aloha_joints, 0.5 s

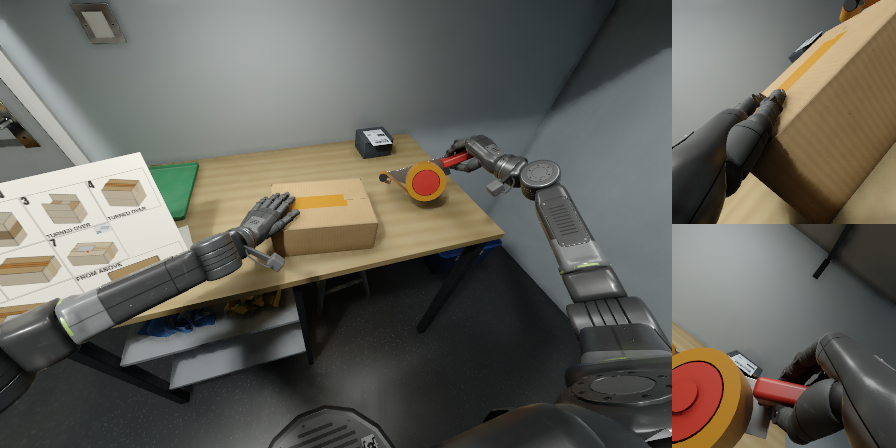R joints 22 53 7 76 100 -35 -51, 593 -528 163, 70 14 -70, 69 14 71, 13, tips 13 31 124, 17 62 126, 4 57 125, -12 52 120, -28 57 109. L joints 67 29 -84 98 15 -39 61, 559 -23 48, 36 -25 -90, -74 51 -44, 30, tips 56 -103 75, 27 -143 97, 4 -154 102, -18 -145 98, -40 -123 85. Torso joints 279. Base. Head -17 43. Camera 96 -28 550, 66 -21 -72, -30 -95 1
[1.162, 0.511, -1.472, 1.706, 0.261, -0.685, 1.058, 0.31, 0.056, -0.103, 0.075, 0.027, -0.143, 0.097, 0.004, -0.154, 0.102, -0.018, -0.145, 0.098, -0.040, -0.123, 0.085, 0.388, 0.929, 0.117, 1.320, 1.739, -0.617, -0.881, 0.14, 0.013, 0.031, 0.124, 0.017, 0.062, 0.126, 0.004, 0.057, 0.125, -0.012, 0.052, 0.120, -0.028, 0.057, 0.109, 0.279, 0.000, 0.000, 0.000, -0.302, 0.757]

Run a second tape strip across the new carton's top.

[1.170, 0.507, -1.487, 1.697, 0.291, -0.692, 1.048, 0.15, 0.055, -0.104, 0.075, 0.027, -0.140, 0.101, 0.004, -0.149, 0.107, -0.017, -0.143, 0.101, -0.040, -0.123, 0.085, 0.330, 0.810, 0.323, 1.346, 1.934, -0.850, -1.436, 0.00, 0.025, 0.069, 0.105, 0.020, 0.037, 0.116, 0.005, 0.053, 0.122, -0.012, 0.052, 0.120, -0.027, 0.057, 0.109, 0.279, 0.000, 0.000, 0.000, -0.301, 0.757]
